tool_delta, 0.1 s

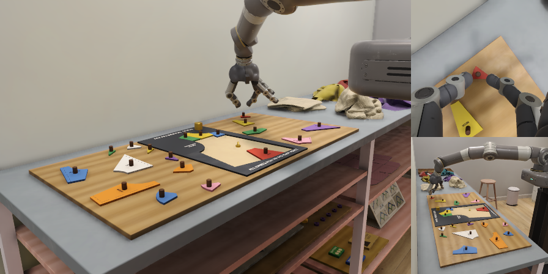R 146 238 1389, 3 91 41, 99 -7 8, 22, tips 0 -24 176, 30 122 159, 0 21 178, -30 122 159. Base. Camera 315, -1 26 96, 100 3 0

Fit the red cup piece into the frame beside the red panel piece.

R503501508499502502501t500500500i500503497m500500500r500504496 B500500500
